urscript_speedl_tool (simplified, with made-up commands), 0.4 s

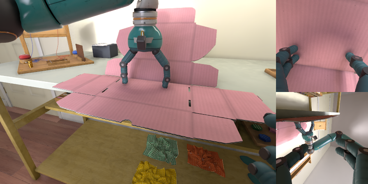R 146 105 99, -71 -6 70, -70 6 -71, 60, tips 0 -39 146, 12 38 146, -12 38 146. L 20 137 370, 2 100 5, -98 1 20, 105, tips 0 62 145, 12 -60 146, -12 -60 147. Base. Head 17 25. Camera 936, 0 43 90, 100 0 0

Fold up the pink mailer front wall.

right: speedl(in_tool([0.016, 0.056, -0.005, 0.11, -0.02, -0.06]), a=5)
right: rq_move(133)
right: set_thumb([0.000, 0.000, 0.000])
right: set_index([0.000, 0.000, 0.000])
right: set_middle([0.000, 0.000, 0.000])
left: speedl(in_tool([0.000, 0.000, 0.000, 0.00, 0.00, 0.00]), a=5)
left: rq_move(45)
left: set_thumb([0.000, -0.002, 0.001])
left: set_index([0.000, 0.000, 0.000])
left: set_middle([0.000, 0.000, 0.000])
set_base([0.000, 0.000, 0.000])
set_head([0.00, 0.00])
